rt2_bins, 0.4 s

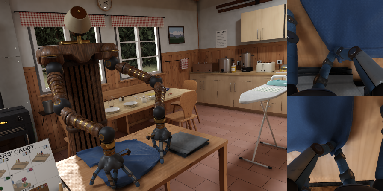R 857 -196 823, -1 0 -100, 71 -71 -1, 0, tips 0 -11 182, 127 0 171, -1 7 183, -127 0 171. L 757 217 821, -1 1 -100, -67 -74 -1, 0, tips 0 10 180, 123 0 175, 0 -9 182, -146 0 157. Base. Camera 1796 -564 1481, -82 53 -20, 56 82 -10

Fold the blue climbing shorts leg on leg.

0 124 128 140 128 128 128 255 128 128 128 122 128 130 128 128 128 134 128 130 126 128 135 127 127 128 255 128 128 128 128 128 128 128 128 128 130 128 129 128 128 128
